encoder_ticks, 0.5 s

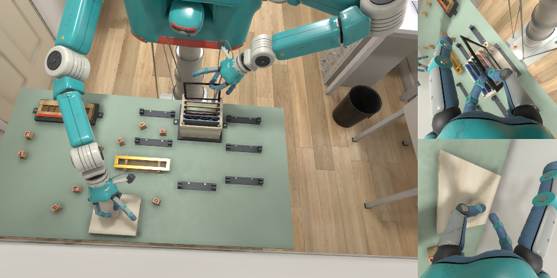R joints 62 25 -47 48 54 -52 54, 707 -192 85, 54 20 -81, 78 -48 41, 13, tips 0 -13 123, 96 0 109, 0 13 123, -96 0 109. L joints 107 66 -112 142 86 -23 94, 289 95 216, 1 -59 -81, -100 -1 0, 0, tips 0 4 122, 76 0 122, 0 -5 122, -76 0 122. Torso joints 503. Base. Camera 804 46 957, -39 6 -92, -5 100 8
2748,2337,1515,2594,2661,1457,2664,13,0,-13,123,96,0,109,0,13,123,-96,0,109,3265,2799,775,3659,3026,1788,3120,0,0,4,122,76,0,122,0,-5,122,-76,0,122,503,0,0,2048

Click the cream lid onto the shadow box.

2748,2337,1515,2594,2661,1457,2664,13,0,-12,122,96,0,108,0,13,123,-97,0,108,3230,2801,769,3659,2963,1804,3145,0,0,-15,108,76,0,122,0,22,99,-75,0,122,503,0,0,2048
